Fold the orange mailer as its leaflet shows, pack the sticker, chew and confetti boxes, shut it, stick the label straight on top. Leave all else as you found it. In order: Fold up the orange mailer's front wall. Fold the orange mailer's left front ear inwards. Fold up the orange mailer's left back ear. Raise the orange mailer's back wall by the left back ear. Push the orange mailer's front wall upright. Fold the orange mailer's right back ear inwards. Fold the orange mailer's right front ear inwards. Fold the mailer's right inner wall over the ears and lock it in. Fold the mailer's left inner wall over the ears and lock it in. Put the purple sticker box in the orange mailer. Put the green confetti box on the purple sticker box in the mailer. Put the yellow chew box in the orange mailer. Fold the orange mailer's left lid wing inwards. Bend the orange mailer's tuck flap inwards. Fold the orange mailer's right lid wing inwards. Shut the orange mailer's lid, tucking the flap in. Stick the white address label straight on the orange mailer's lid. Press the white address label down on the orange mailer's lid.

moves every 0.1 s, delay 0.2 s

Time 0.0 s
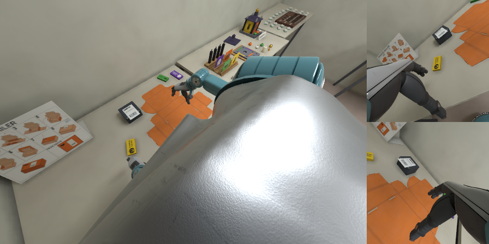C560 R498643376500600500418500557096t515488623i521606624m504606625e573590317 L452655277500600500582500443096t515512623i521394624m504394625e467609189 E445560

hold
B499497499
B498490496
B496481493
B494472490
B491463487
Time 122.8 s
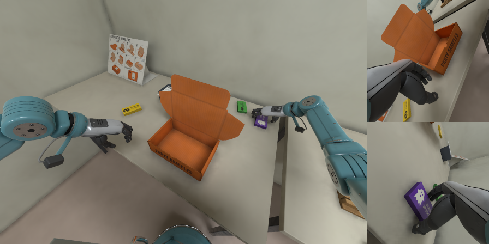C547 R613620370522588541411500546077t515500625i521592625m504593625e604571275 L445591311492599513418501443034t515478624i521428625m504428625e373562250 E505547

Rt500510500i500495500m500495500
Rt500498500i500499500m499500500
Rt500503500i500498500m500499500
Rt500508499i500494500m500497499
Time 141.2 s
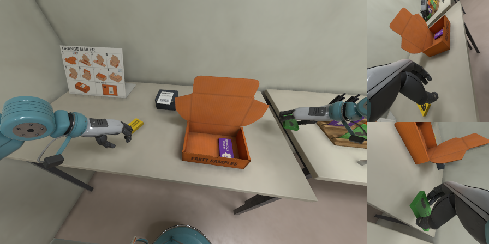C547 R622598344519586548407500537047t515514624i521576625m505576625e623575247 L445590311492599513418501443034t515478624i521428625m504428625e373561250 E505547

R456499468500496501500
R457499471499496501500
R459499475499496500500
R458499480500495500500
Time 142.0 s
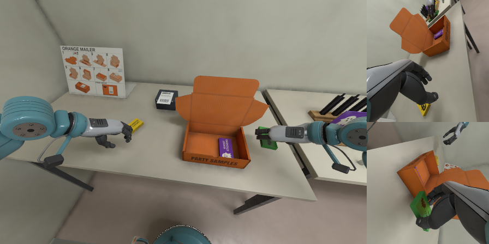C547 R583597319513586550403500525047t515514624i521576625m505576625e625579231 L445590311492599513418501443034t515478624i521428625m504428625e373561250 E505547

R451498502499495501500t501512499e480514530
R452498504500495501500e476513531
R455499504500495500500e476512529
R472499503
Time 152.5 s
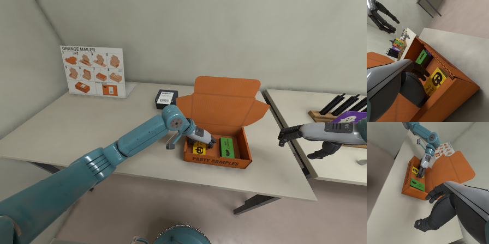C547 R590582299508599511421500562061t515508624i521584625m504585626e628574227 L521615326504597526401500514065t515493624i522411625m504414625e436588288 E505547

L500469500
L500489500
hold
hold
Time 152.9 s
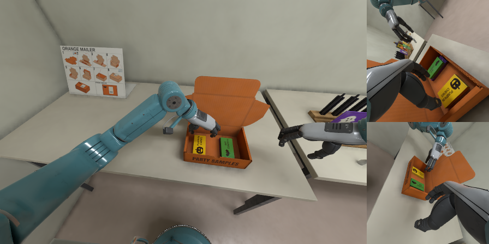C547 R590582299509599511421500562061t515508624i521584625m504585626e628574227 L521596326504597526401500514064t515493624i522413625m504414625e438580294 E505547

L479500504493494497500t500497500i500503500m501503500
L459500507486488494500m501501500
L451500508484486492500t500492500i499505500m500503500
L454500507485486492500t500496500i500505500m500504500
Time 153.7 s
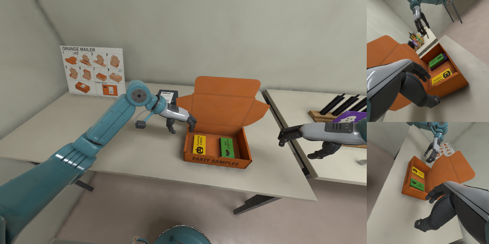C547 R590582299508599511421500562061t515508624i521584625m504585626e628574227 L498595328514599502402514488052t515487624i521420625m504419625e420584287 E505547

R453515520498520503500t500504500i500496500m500495500e487513532 L468501517481484491500t500496500i500505500m500505500
R451515520499520503500i500498500m500498500e479519538 L476501520482484491500t500496500i500505500m500505500
R451515520499520503500t500506499i500496499m500497499e471524541 L487501522482483491500t500496500i500505500m500505500
R451515520499520504500t500504500i500495500m500495500e464525542 L496501525482483491500t500496500i500503500
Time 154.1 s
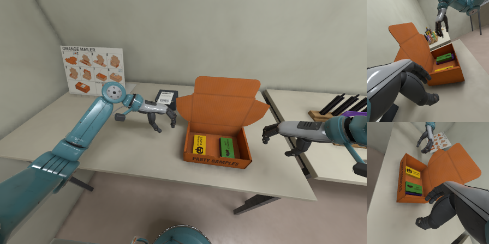C547 R577587305508599507435500576051t515514625i521580625m504581626e626576236 L483595333529594481410520462040t515481624i521426625m504426625e411585282 E505547

R451515520499520504500t500504500i500495500e458524540 L506501529482484491500t500498500i500501500m500501500
R452515519499520503500t500503500i500496500m500495500 L514502531482484491500t500494499i500504499m500503499
R453515518499519503500t500504500i500496500m500495500 L521501532482483491500t500499500i500501500m500501500
R457517517499518503500i500496500m500495500 L523502533482483491500t500496499i500502499m500502499
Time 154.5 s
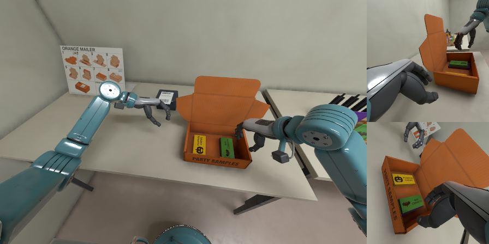C547 R556593313504600503460499592042t515518624i521575625m504576626e611586253 L481595343548581466425517436032t516477624i521431625m504430625e414585283 E505547

R466524514500514502500t500504500i500496500m500495500 L525502534482483491500t499501500i500498500m500499500
R477531509500510502500t500504500i500496500m500496500 L524501531483484492500
R488538504t500504500 L516500519490490495500i500498501
R496540502
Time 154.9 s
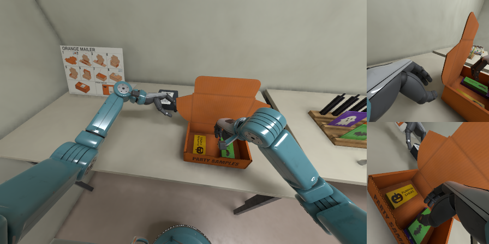C547 R538601320501600500485500599033t515522624i521570625m505570625e592593263 L491595357567562460445505417026t515474624i521433624m504432625e425583290 E505547

R500533500t500501500i500501500m499500500
R500523500t500498500i500502500m500502500
R500515500500501500500
R501512500m500502500
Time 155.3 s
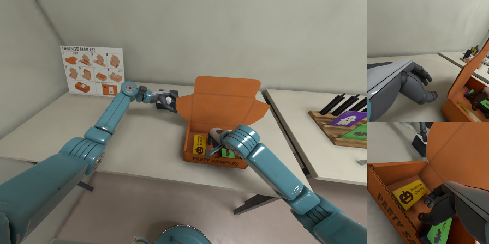C547 R534617321500600500489500599027t516526624i521568625m504568625e590598257 L495594362573555461453500412029t515475624i521430625m504431625e429581292 E505547

R501511499500500500500
hold
Rt500499501i500501501
Ri500502501m500502501
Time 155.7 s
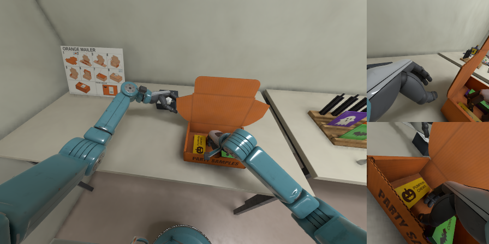C547 R534620322499600501490499599029t515524624i521569625m504569625e591599256 L495595362573556461453500412029t515475624i521430625m504431625e429581292 E505547

hold
Rm500502500
L500500503
Rt500498501i500503500
L501500502
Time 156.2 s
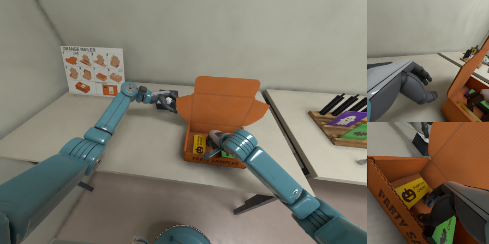C547 R534619322499600501490499599030t515524624i521569625m504570625e591599256 L495595362573556461453500412029t515475624i521430625m504431625e429581292 E505547

Rm500499500
hold
hold
L516509496500501500500
L529516491500503500500
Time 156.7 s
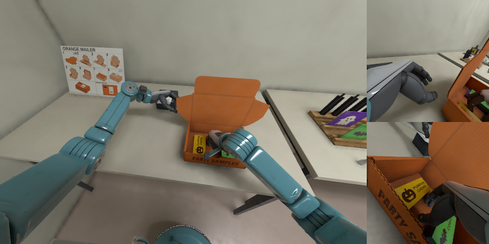C547 R534619322499600500490500599031t515524624i521570625m504570625e591599256 L495594363573556461453500412029t515475624i521430625m504431625e429581293 E505547

R501511499t500497501 L528515487500503500500
L518510486500502500500
L510506483
Rt501497501 L506502480499499500500
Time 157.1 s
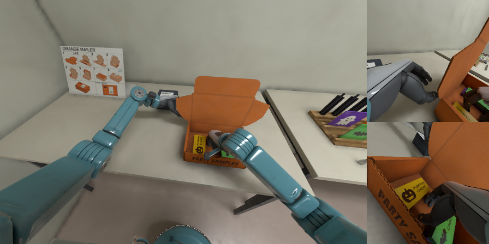C547 R534619322499600500490500599031t515524624i521570625m504570625e590599256 L505599358572556459450501414029t515475624i521430625m504431625e433584291 E505547

L506499479499492501500t503502501
L508495481500486500500t504501501i500503500m500502500
Ri500500501 L510487484500484499500t505499501i500505500m500504500
L511481488499483499500t505503501i500505500
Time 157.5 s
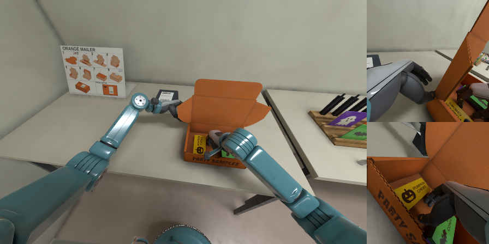C547 R534619322499600500490500599032t514524624i521570625m504570625e591599256 L507600351574557464456500410026t510472623i521431625m504431625e431590285 E505547

L513478492499485498500i500505500m500504500
Ri501501500 L514477497499488497500i500503500m500504500
L514479500500490497500i500501499m500501500
Rt502499500 L514480501500492497500t509487499i500508498m500502499
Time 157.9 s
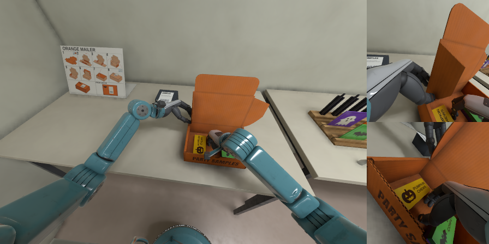C547 R534619322499600501490499599032t514523625i521570626m504570625e591599256 L511593347581556481478500403028t507477624i521434626m504435625e428596277 E505547

L512483501t509477496i499514496m500505498
L510490502500498499500t507476494i499515495m500507497
L507496503t503482494i500513495m500505498
Rt502499501i499500500 L504498502t502486496i500512496m500504499e499497504
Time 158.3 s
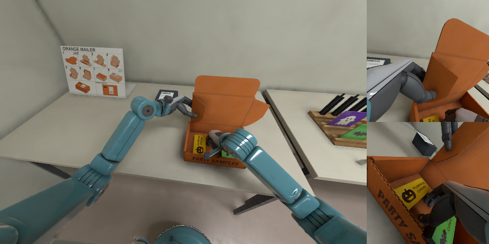C547 R534619322499600501490499599032t515523624i522570626m504570625e591599256 L516587347584554489486500401014t512468623i521440625m504438624e432597278 E505547

Lt501490497i500510497m500503500e496497503
Lt501492498i500507498m500502500
Lt500497499i500502499m500499500
Lt500500499i500499499
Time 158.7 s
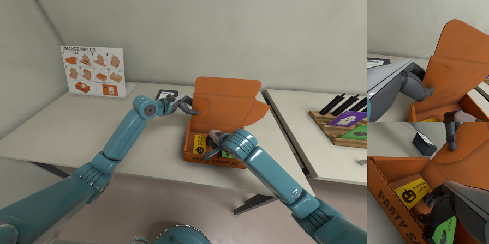C547 R534619322499600500490499599032t515523624i521570625m504570625e591599256 L517586348584553489487500401003t513462622i521445623m504443623e433596279 E505547

Ri500499500 Lt501501499i500498499m500497499
L500500501t501502500i500498500m500497500
Rt503499501 Lt501501500i500498500m500496500
Lt501501500i500498500
Lt502500499
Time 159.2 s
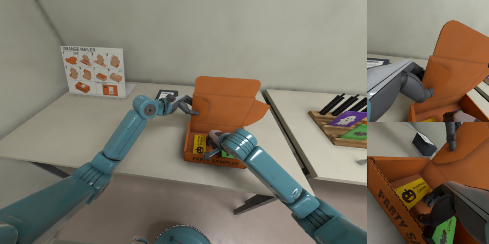C547 R534619322499600500490500599031t515524624i521570625m504570625e591599256 L517586348584553489487500401009t512465622i521442623m504440622e433596279 E505547

hold
hold
Ri500498500 L500501501t502499500
L496500500i499501500
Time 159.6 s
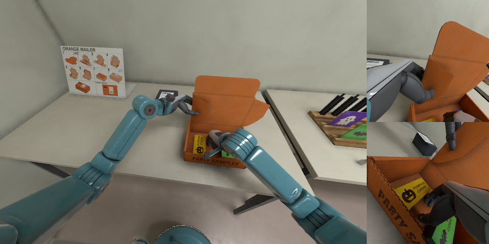C547 R534619322499600500490500599031t515524624i521570626m504570625e591599256 L517586348584553489487501401013t512467621i521439623m504438623e433596279 E505547

L491498499t503498500
L486496499
L482494501t502497499i500503499
L475488504t501497499
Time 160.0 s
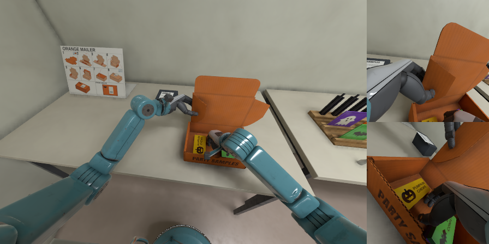C547 R534619322499600500490500599031t515524625i521570626m504570625e591599256 L515585347584553489487501401015t513468622i521438624m504437623e431596278 E505547

L471483507t500497499i500503498
L480487506t499499500i500501499m500499500
Ri499499499 L493495503t499505502i501495501m500497501
Lt500508503i501493503m500496502
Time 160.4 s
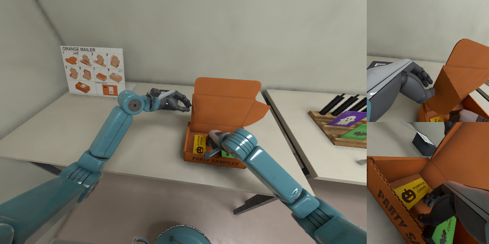C547 R534619322499600500490500599031t515524625i521570626m504570625e591599256 L507581348584553490487501401011t515465621i520440623m504437623e424594279 E505547

Lt501508503i500493503m500496502
Ri500501500
Lt501503501
L500502501i500499500
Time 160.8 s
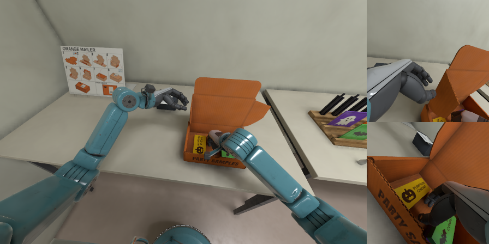C547 R534619322499600500490500599030t515524625i520569625m504570625e591599256 L503579349584553489487501401022t514471624i521434625m504434624e423593280 E505547

L500503501m500499500
hold
Li500499500
hold
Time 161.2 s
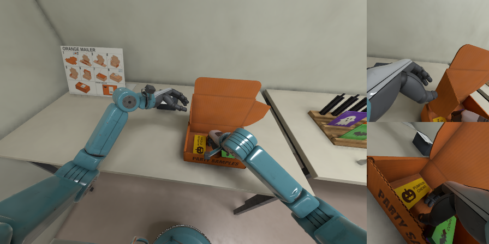C547 R534619322499600500490500599030t515524625i520569625m504570625e591599256 L503579349584553489487501401027t515474625i521432625m504432625e423593279 E505547

Rt502498500
R500504499
R500491499t502497500
R500479499i501501500m500501500
R500471499t499499500
R500471499
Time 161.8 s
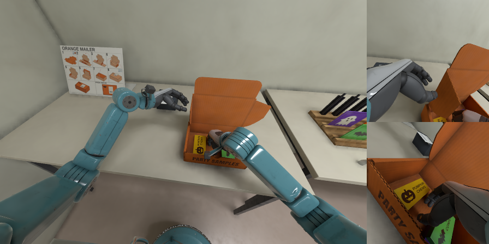C547 R534617321500600500490500599032t517522624i521570625m504570625e590599256 L503579348584553489487500401028t515474625i521432625m504432625e423593279 E505547

R501472500t498501500
R504471499500500501500e502489514 L499503489500501503500
R511470497500501504500 L497506468502503510500
R523469493501502510500t500502500i500501500 L496509451504504515500i500501500
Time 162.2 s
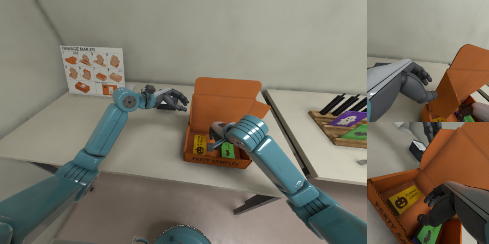C547 R535604321500600500490500599033t515522624i521570625m504571625e589596262 L503579348584553489487500401028t515474625i521432625m504432625e423593279 E505547

R537469488501502515500t500506499i500498500m500498500 L495511444505504517500
R547470485501503519500t500501500i500501500m500501500 L497512444504504518500m500501501
R550470485502503521500t500503499i500499500m500499500 L500511448504504518500
R548470490502504521500t500500501m500498500 L506512456504505518500m500501500
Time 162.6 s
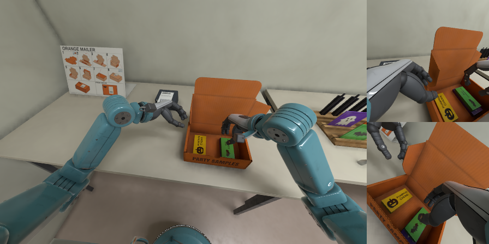C547 R546591317483598502493497600029t515526624i521570625m504570625e596593260 L501584327570571489482503402027t515474625i521432625m504432625e417595274 E505547

R543469497502504521500t500501500i500501500m500499500e513501478 L513513467504505519500
R536469508501504522500t500504500i500498500m500499500 L522512479504505519500
R529469518502504523500t500501500m500498500 L531512491505505519500
R522468528502504524500t500503499i500499500m500499500 L539512503505504519500
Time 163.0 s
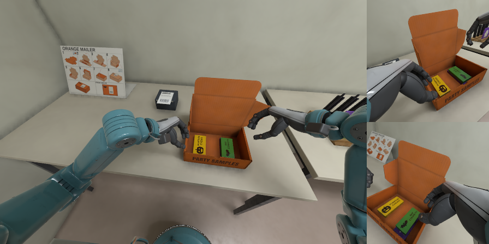C547 R564577315453588506500493600028t515526624i521570625m504569625e607593247 L504590310547588491475503403027t515474625i521432625m504433625e418595275 E505547

R516469535502504523500t500498500m500499500 L545512512504504518500e548478531
R511470539502504522500i500499500 L548512517504505517500e543465534
R509471541502504522500 L547513520505504516500e543462529
R506477532502504517500 L541518519504503514500e541474516
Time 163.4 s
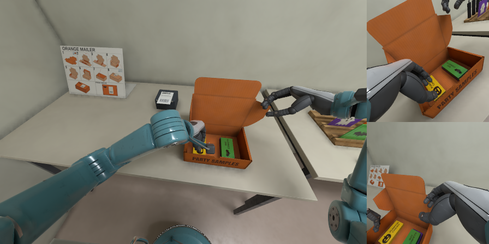C547 R572563327426566512508492599025t515528624i521569625m504568625e605592252 L520595313521598495468502405027t515474625i521432625m504433625e437589287 E505547

R503489515501502508500 L532525515503503510500e533489504
R500498503 L521532509502502506500e519501496
L510539504
L504538501500500500500m500499500
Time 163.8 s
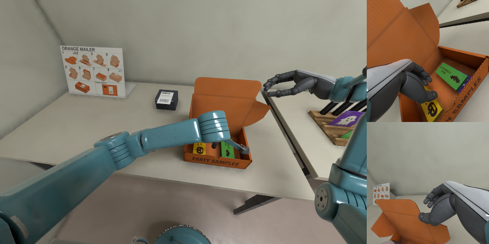C547 R574554338415550515513492599026t515527624i521568625m504568625e601589261 L534603319502600499464500407027t515474625i521432625m504433625e454577295 E505547

L501530500
L500521500t500502500i500498500m500498500
R500500500 L499516500m500498500
L499511500
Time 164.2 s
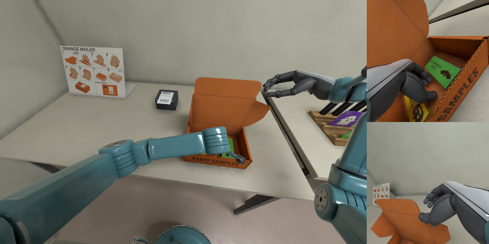C547 R574554338415550515513492599026t515527624i521567625m504568625e601589261 L537618321500600500463500407027t515474625i521432625m504432625e456582291 E505547

L499511500
Li500499500
hold
Lt502501500i501498500
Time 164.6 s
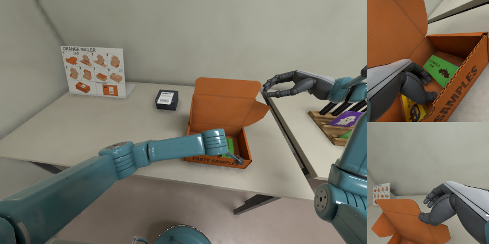C547 R574554338415550516513492599026t515527624i521567625m504568625e601589262 L538620321501600500463500407030t514476624i521431625m504431625e456583291 E505547

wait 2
R502500502 Lt502501501i501497501
Lt501499500i500500501
R501501502 Lt502494500i500503500m500502500
Lt502489498i499506499m500503499
Lt502490498
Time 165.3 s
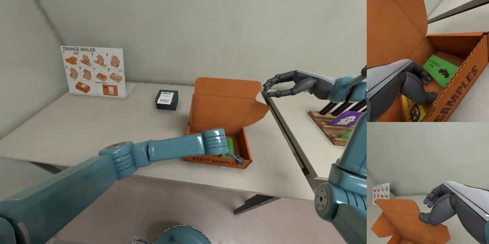C547 R574554338415550515513492599026t515527624i521567625m504568625e602589262 L538620321501600500463500407030t514476624i521431625m504431625e456583291 E505547

R498500501 L498511500500500501500t502493499i500503499m500501500
R484499504 Lt502496500i500499500m500499501
R468497506501501500500t500502500i500499500m500498500 Lt502498501i500498501m500498501
R462496507t500504500i500497500m500496500 Lt502499501i500497501
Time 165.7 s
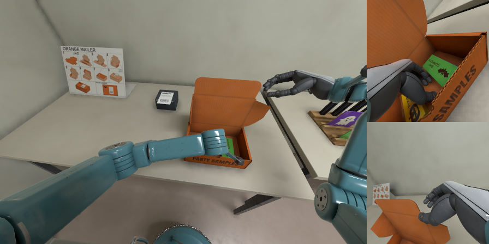C547 R574554339415550515513492599026t515527624i521567625m504568625e601589262 L538620321501600500463500407025t514474623i521435624m504433624e456583291 E505547

R466496506m500496500 Lt502500501
R480498504t500504500i500497500m500495500
Rt500503500i500497500m500495500 Li500497500m500498500
Rt500503500i500497500m500495500 Lt501501500
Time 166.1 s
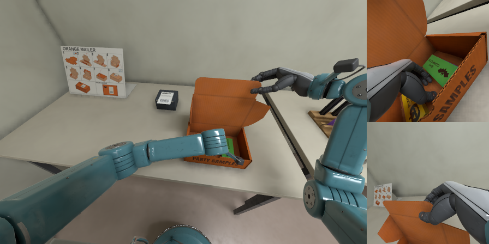C547 R559553341415550517514491599020t515530624i521565625m504564625e596590265 L538620321501600500463500407026t514474624i521434625m504432625e456583291 E505547

Rt500503500i500497500m500495500
Rt500503500i500497500m500495500 Li500498501
R501501501502500500500t500503500i500497500m500495500 Lt501498501i500499501m500500501
R500501497511500499500t500503500i500497500m500495500 Lt502495500i500501500m500501500
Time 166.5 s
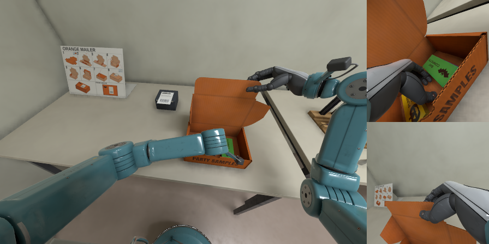C547 R557552341415550517514491599012t516533624i521562625m504558625e595590266 L538620321501600499463500407028t514475624i521433624m504431624e456583291 E505547

R499502493521500497500t499503501i500497501m500495500
R499503492526500496500t499503501i500496501e484525476 Lt502497500
R499504492526500496500t500505500i500495500m500500499 Lt502498500i500499500m500499500
R499505492526499497500t500506499i500493499 Lt501499500
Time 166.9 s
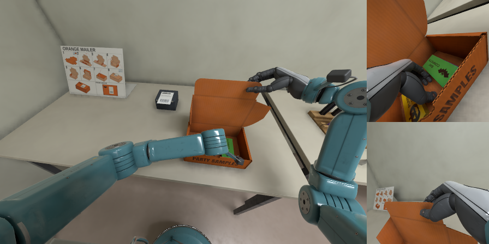C547 R557552339416549525514475596004t515537624i521558625m504553626e593595261 L538620321501600500463500407027t514474624i521433625m504432625e456583291 E505547

R499507491526499497500t500507498i499495498m500497499 Li500498501
R498509491526500496500t500512496i499490496m500495499 Lt501500501
R498511491526500496500t500516493i499487494m500494498e486515472
R498514492526499496500t499515494i499485494e489511474
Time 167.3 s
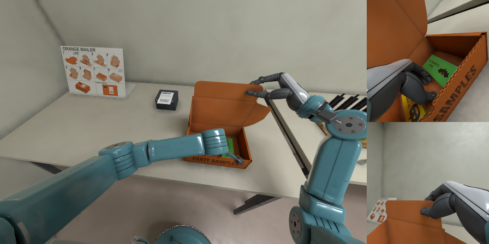C547 R557553336418539542511439578000t516539625i522557627m504552625e586604250 L538620321501600499463500407027t514474624i521433625m504431625e456583291 E505547

R499517493526499496500e490509478
R499519495526500496500t496511496i498485495e489507483
R499522497525500496500t494510496m501495498e487506490
R499527500524500496500e487504496 Lt501501500
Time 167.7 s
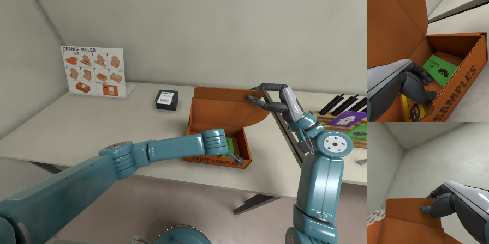C547 R556556332420525555507413549000t520543623i522559626m504550625e581609240 L538620321501600500463500407027t514474624i521433625m504431625e456583291 E505547

R499531502522500496500t492507497i499482493m501492496e490502500
R500532506520499497500m501489494e495500506
R500529509519499497500i499486494m501488494e500497514
R501527513519499497500i498491496e500495522 Lt501501501
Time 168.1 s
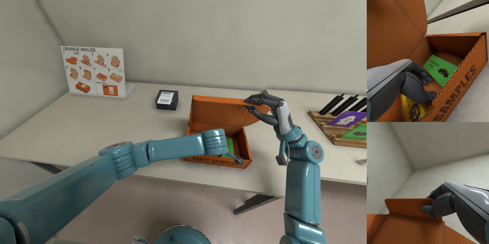C547 R556564330422507562502401514000t519544623i522557626m504556627e576611237 L538620321501600500463500407027t514474624i521434625m504431625e456583291 E505547

R501524515517499497500t498513495i498494498
R501517512510499497500
R500510506501499498500t502509497i500496499m499487495
R499503499493499500500t502502500i500498499m500494498 Li500497500
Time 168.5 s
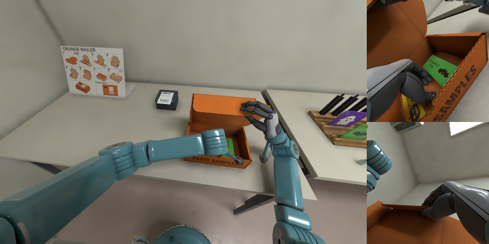C547 R557572334422491561499401484000t512541624i521553625m505561629e575609245 L538620321501600500463500407027t514474624i521433625m504431625e456583291 E505547

R498497495488499500500t501498500i500499499m500499499
R498492493484499501500t501497500i500500499m501500499e513504475
R499487492483499502500t501497500i500501499m501500499e518502474
R502483491482499502500t501497500i500501499m500501499
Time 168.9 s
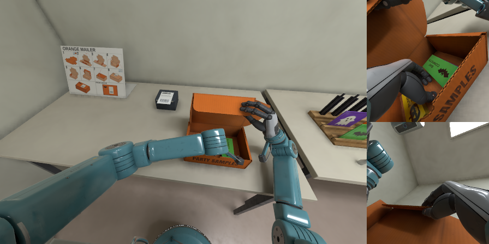C547 R557572333422493562499401487002t511541624i521554625m505563629e575609244 L538620321501600500463500407028t514474624i521432625m504431625e456583291 E505547

R506481493481499502500t501494500i500505499m500504499 Lt501500500
R516484494480500503500t502489500i500512500m499507498
R527488495479500504500t502489500i500514500m499505498
R536491496477500504500t502493501i500510501 Lt502497500i500501500
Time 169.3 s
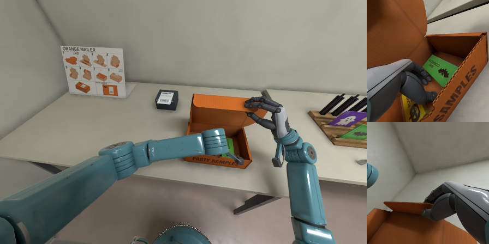C547 R558565329421507561501401514009t512537624i521558624m505564628e585609234 L538620321501600499463500407028t514475624i521432625m504431625e456583291 E505547

R538492497477500504500i500501500m499500499 Lt502496500i500502500m500501500
R525495499485500503500i500497500 Lt502495500
R509499501494500501500m500499500
Ri500498501
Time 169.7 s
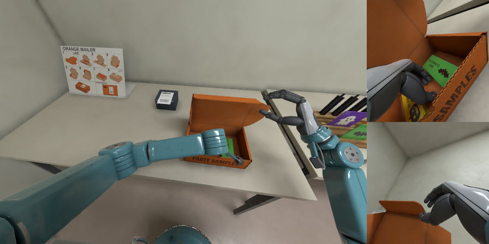C547 R571561327421523556506411545028t514527625i521571625m504568626e605600225 L538620321501600500463500407028t514475624i521432625m504431625e456583291 E505547

Lt501497500i500501500
R501501501 Lt501498500m500499500
Re502499499 Lt501499500i500499500
hold
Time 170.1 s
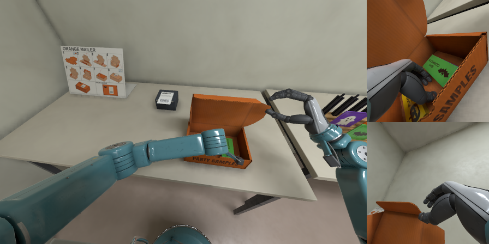C547 R574561327420525555507414550026t515527625i521567626m504568626e608598225 L538620321501600500463500407027t514474624i521432625m504432625e456583291 E505547

hold
R514504507492497499500t501499500i500501500 Li500500501
R527507513483495498500m500501500 Lt502497500i500501500m500501500
R532508514480495498500
